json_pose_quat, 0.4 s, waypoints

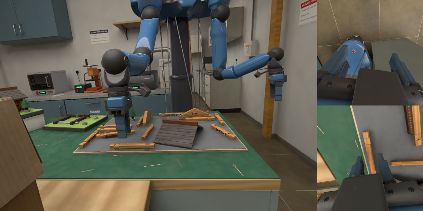R 648 -384 66, 0 0 -100, -98 21 0, 32. L 352 405 57, 7 5 -100, 88 -47 4, 94. Base. Camera 1175 -316 271, -97 9 -23, 11 99 -7
{"right": {"position": [0.648, -0.384, 0.066], "rotation": [0.001, 0.630, -0.777, 0.000], "gripper": 0.032}, "left": {"position": [0.352, 0.405, 0.057], "rotation": [0.003, -0.856, -0.515, -0.043], "gripper": 0.094}, "base": [0.000, 0.000, 0.000]}

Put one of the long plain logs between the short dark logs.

{"right": {"position": [0.653, -0.370, 0.039], "rotation": [0.000, 0.628, -0.778, 0.000]}}
